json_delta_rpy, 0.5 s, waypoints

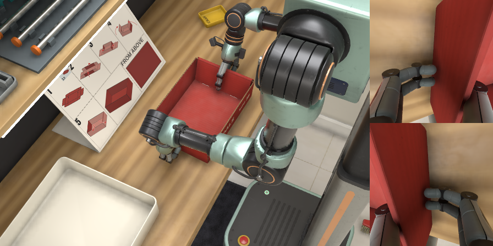R 377 -172 18, 2 32 -95, -4 -95 -32, 26, tips 0 -46 149, 12 -3 124, -12 -3 124. L 394 143 18, -1 -33 -95, -5 -94 33, 27, tips 0 43 148, 12 0 125, -12 -1 125. Base. Camera -25 732 1202, 31 -48 -82, -88 -47 -5

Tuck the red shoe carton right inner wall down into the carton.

{"right": {"position": {"x": 0.6, "y": -0.5, "z": 0.6}, "rotation": {"roll": 0.1, "pitch": 0.1, "yaw": -0.1}, "grip": 0.05, "thumb": {"thumb_x": 0.0, "thumb_y": 9.6, "thumb_z": 0.0}, "index": {"index_x": 0.0, "index_y": -2.0, "index_z": 0.0}, "middle": {"middle_x": 0.0, "middle_y": -1.7, "middle_z": 0.0}}, "left": {"position": {"x": 0.6, "y": -0.3, "z": 0.1}, "rotation": {"roll": -0.2, "pitch": 0.3, "yaw": 0.1}, "grip": 0.05, "thumb": {"thumb_x": 0.0, "thumb_y": -8.8, "thumb_z": -0.4}, "index": {"index_x": 0.0, "index_y": 2.4, "index_z": 0.1}, "middle": {"middle_x": 0.0, "middle_y": 2.0, "middle_z": -0.5}}}
